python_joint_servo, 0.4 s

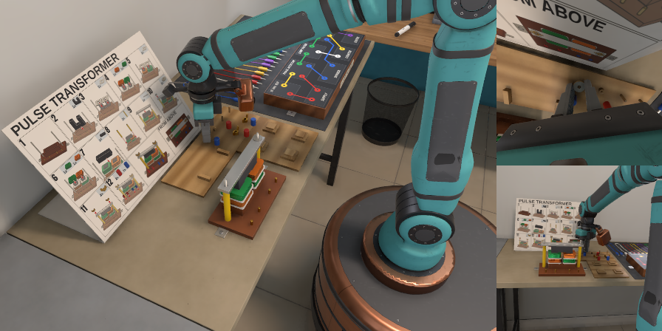R joints 19 4 113 0 62 160, 626 -197 20, 0 0 -100, 1 -100 0, 20. Camera 575 638 726, -5 -71 -70, -100 8 0
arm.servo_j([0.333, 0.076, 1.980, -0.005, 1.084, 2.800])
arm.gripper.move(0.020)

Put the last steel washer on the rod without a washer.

arm.servo_j([0.331, 0.066, 1.964, -0.004, 1.111, 2.794])
arm.gripper.move(0.000)
